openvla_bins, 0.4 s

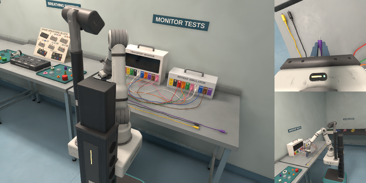R -266 -70 1524, -38 65 66, 65 -31 69, 13. Base. Camera 1557, 7 -88 -47

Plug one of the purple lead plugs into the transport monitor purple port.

169 88 172 124 179 156 0 128 128 128
